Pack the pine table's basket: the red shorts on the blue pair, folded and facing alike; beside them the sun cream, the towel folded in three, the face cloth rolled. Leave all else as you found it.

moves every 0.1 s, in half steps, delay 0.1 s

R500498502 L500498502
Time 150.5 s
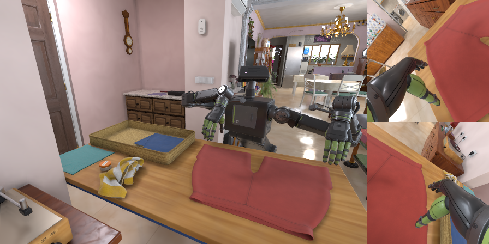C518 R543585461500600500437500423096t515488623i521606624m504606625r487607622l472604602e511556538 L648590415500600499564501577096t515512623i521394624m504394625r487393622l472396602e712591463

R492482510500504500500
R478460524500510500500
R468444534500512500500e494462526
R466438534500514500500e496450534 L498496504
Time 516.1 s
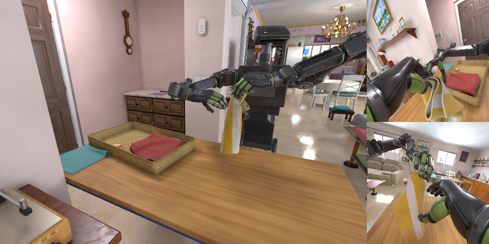C518 R543550458569572505559448439070t515505624i521589625m504589625r487590622l472592608e503542541 L563534457436574523577558528004t514467625i522448626m504448626r488453622l472451609e681485441

hold
hold
hold
hold
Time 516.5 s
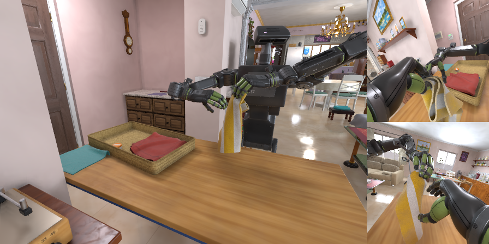C518 R543550458569572505559448439070t515505624i521589625m504589625r487590622l472592608e503542541 L563534457436574523577558528004t514467625i522448626m504448626r488453622l472451609e681485441

hold
hold
hold
hold
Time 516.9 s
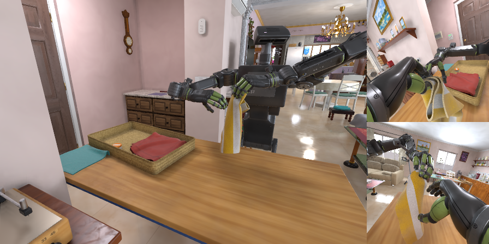C518 R543550458569572505559448439070t515505624i521589625m504589625r487590622l472592608e503542541 L563534457436574523577558528004t514467625i522448626m504448626r488453622l472451609e681485441

hold
hold
hold
hold
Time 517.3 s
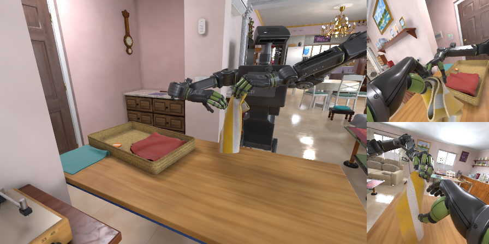C518 R543550458569572505559448439070t515505624i521589625m504589625r487590622l472592608e503542541 L563534457436574523577558528004t514467625i522448626m504448626r488453622l472451609e681485441

hold
hold
hold
hold
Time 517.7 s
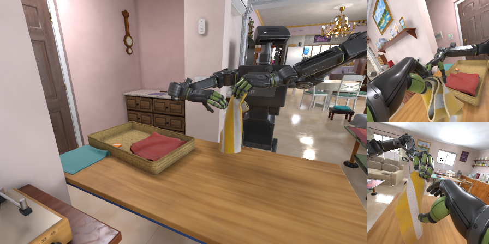C518 R543550458569572505559448439070t515505624i521589625m504589625r487590622l472592608e503542541 L563534457436574523577558528004t514467625i522448626m504448626r488453622l472451609e681485441

hold
hold
hold
hold
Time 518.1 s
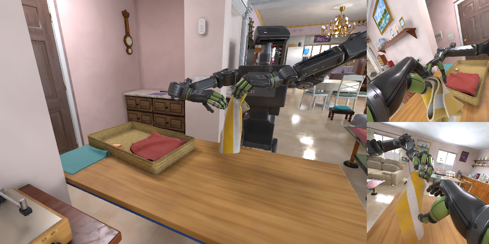C518 R543550458569572505559448439070t515505624i521589625m504589625r487590622l472592608e503542541 L563534457436574523577558528004t514467625i522448626m504448626r488453622l472451609e681485441

hold
hold
hold
hold
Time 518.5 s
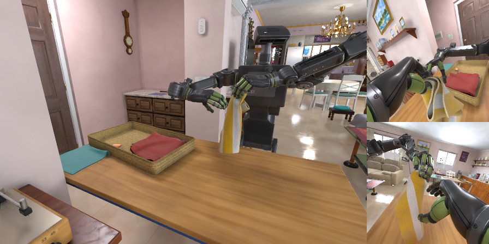C518 R543550458569572505559448439070t515505624i521589625m504589625r487590622l472592608e503542541 L563534457436574523577558528004t514467625i522448626m504448626r488453622l472451609e681485441

hold
hold
hold
hold
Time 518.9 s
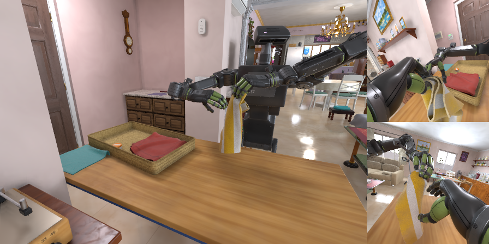C518 R543550458569572505559448439070t515505624i521589625m504589625r487590622l472592608e503542541 L563534457436574523577558528004t514467625i522448626m504448626r488453622l472451609e681485441

hold
hold
hold
hold
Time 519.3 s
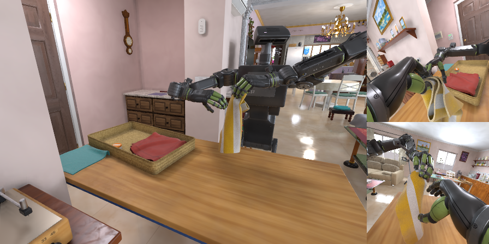C518 R543550458569572505559448439070t515505624i521589625m504589625r487590622l472592608e503542541 L563534457436574523577558528004t514467625i522448626m504448626r488453622l472451609e681485441

hold
hold
hold
hold
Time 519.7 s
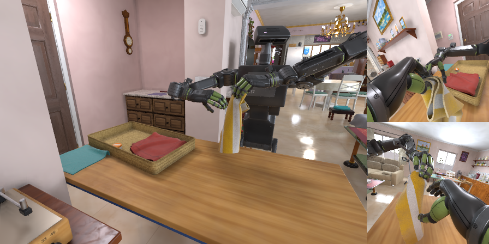C518 R543550458569572505559448439070t515505624i521589625m504589625r487590622l472592608e503542541 L563534457436574523577558528004t514467625i522448626m504448626r488453622l472451609e681485441

hold
hold
hold
hold
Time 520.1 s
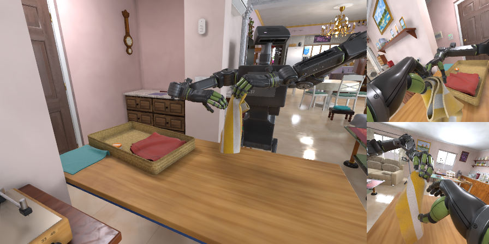C518 R543550458569572505559448439070t515505624i521589625m504589625r487590622l472592608e503542541 L563534457436574523577558528004t514467625i522448626m504448626r488453622l472451609e681485441

hold
hold
hold
hold
R486478500t500492500i500507500m500508500r500508500l500506497
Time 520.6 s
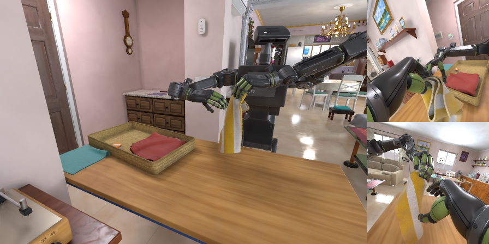C518 R543550458569572505559448439070t515505624i521589625m504589625r487590622l472592608e503542541 L563534457436574523577558528004t514467625i522448626m504448626r488453622l472451609e681485441

R470458498
R464450498
R466452500500502500500i500502500
R474466502506510500500e494476504
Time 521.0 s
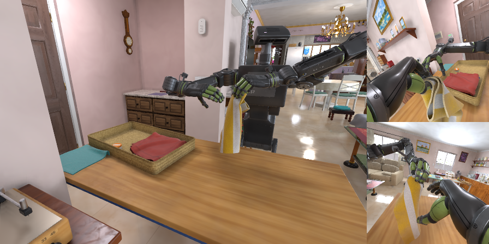C518 R537542457569572505559448439084t515497624i521596625m504597625r487597622l472597606e503539539 L563534457436574523577558528004t514467625i522448626m504448626r488453622l472451609e681485441

R482484506514520500500 L504496502
R486492508516526502500
R488492508514528502500
R488492506514528500500
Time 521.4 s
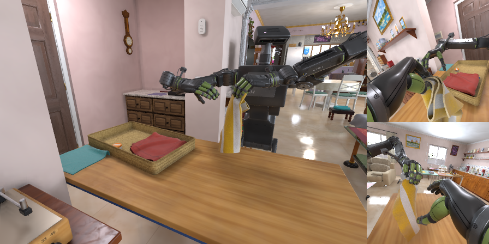C518 R532538458569572501549454426085t515497624i521597625m504597625r487598622l472598605e501535544 L563534457436574523577558528004t514467625i522448626m504448626r488453622l472451609e681484441

R488492506516528500500
R488492506516528500500
R488492506516526502500
R488492506516526502500
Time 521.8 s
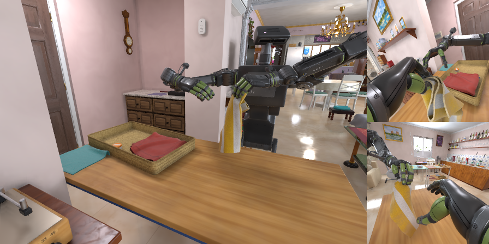C518 R529537459569572495531464412085t515497624i521597625m504597625r487598622l472598605e499533552 L563534457436574523577557528004t514467625i522448626m504448626r488453622l472451609e681485441

R488490506514528500500
R488492508514528500500
R488492508516526500500
R488490506516526500500
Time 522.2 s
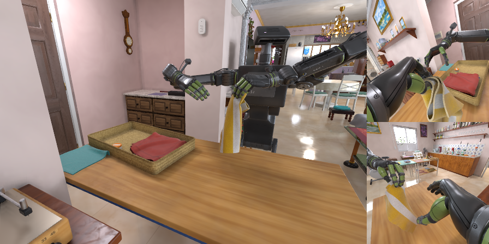C518 R525536460567573490513475404085t515497624i521597625m504597625r487598622l472598605e498529559 L563534457436574523577558528004t514467625i522448626m504448626r488453622l472451609e681485441

R490490506516526502500e498474522
R490492506516528502500e500478524
R488492506514528502500e498482518
R488492506514526500500
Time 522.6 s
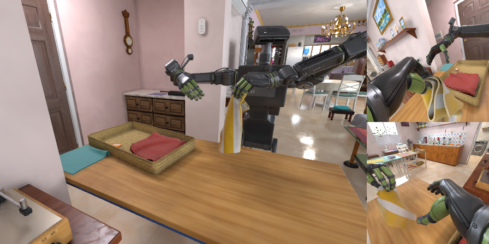C518 R522535461565575485493486401085t515497624i521597625m504597625r487598622l472598605e498525564 L563534457436574523577558528004t514467625i522448626m504448626r488453622l472451609e681485441

R490492506514524500500
R496492504510516502500
hold
hold
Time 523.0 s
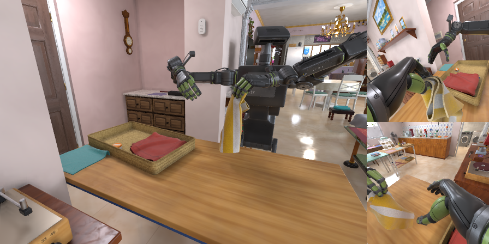C518 R520534462562577482478495403085t515497624i521597625m504597625r487598622l472598605e498522567 L563534457436574523577558528004t514467625i522448626m504448626r488453622l472451609e681485441

hold
hold
hold
hold
R504498500
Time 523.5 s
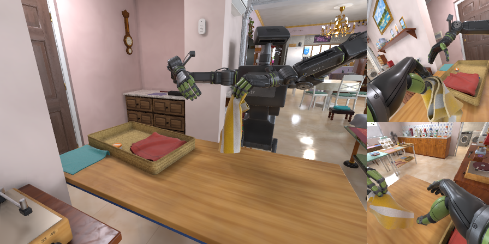C518 R520534462562577482478495403085t515497624i521597625m504597625r487598622l472598605e498522567 L563534457436574523577557528004t514467625i522448626m504448626r488453622l472451609e681485441

hold
hold
R504498502
hold
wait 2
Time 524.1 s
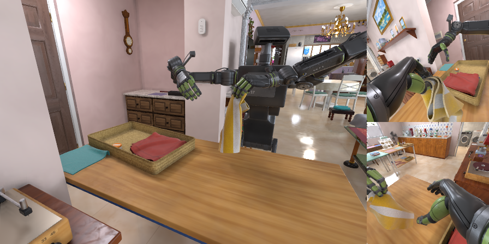C518 R520534462562577482478495402085t515497624i521597625m504597625r487598622l472598605e498522567 L563534457436574523577557528004t514467625i522448626m504448626r488453622l472451609e681485441

L502496504502502498500
L500496510504504496500e492492502
L498496516504508492500e486486506
L496496520504510490500e484484506
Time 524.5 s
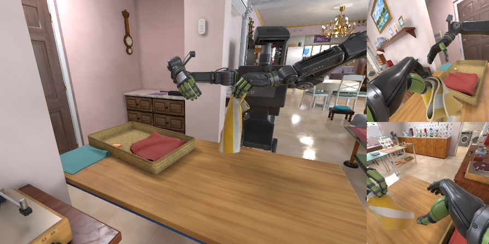C518 R520534462562577482478495403085t515497624i521597625m504597625r487598622l472598605e498522567 L563533458438574525578556528004t514467625i522448626m504448626r488453622l472451609e681484442

L496496520506510486500e484486508
L498496518506508484500e484486508
L500500512508504482500
L502502506508500482500
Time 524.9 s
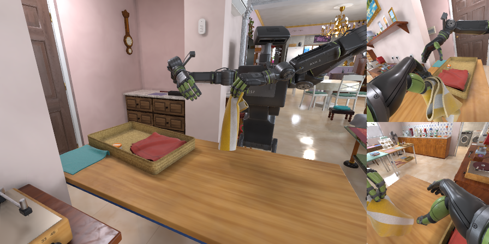C518 R520534462562577482478495403085t515497624i521597625m504597625r487598622l472598605e498522567 L562534462448579532585547524004t514468625i522449626m504448626r488453622l472451609e677480444

L502504496508496480500e486490506
L502504490508490480500e488494504
L502506482508484480500e490500500
L502504476510480482500e494508494
